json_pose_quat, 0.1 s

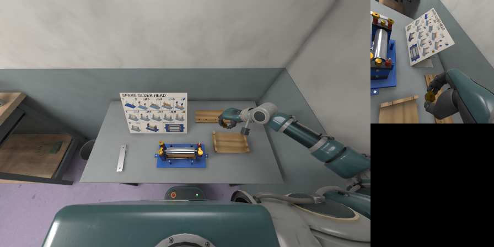R 452 -226 207, 1 1 -100, 64 76 1, 19, tips 15 29 124, 24 62 125, 6 64 125, -10 41 58, -21 41 53. Base. Head 0 60. Camera 120 -13 796, 50 1 -86, 0 -100 -1
{"arm": {"position": [0.452, -0.226, 0.207], "rotation": [0.003, 0.343, 0.939, 0.004], "gripper": 0.019, "thumb": [0.015, 0.029, 0.124], "index": [0.024, 0.062, 0.125], "middle": [0.006, 0.064, 0.125], "ring": [-0.010, 0.041, 0.058], "little": [-0.021, 0.041, 0.053]}, "base": [0.000, 0.000, 0.000], "head": [-0.001, 1.040]}

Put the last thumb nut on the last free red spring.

{"arm": {"position": [0.452, -0.222, 0.209], "rotation": [0.002, 0.343, 0.939, 0.005], "gripper": 0.004, "thumb": [0.016, 0.037, 0.122], "index": [0.023, 0.057, 0.124], "middle": [0.006, 0.061, 0.124], "ring": [-0.011, 0.042, 0.058], "little": [-0.021, 0.041, 0.054]}, "base": [0.000, 0.036, 0.000]}
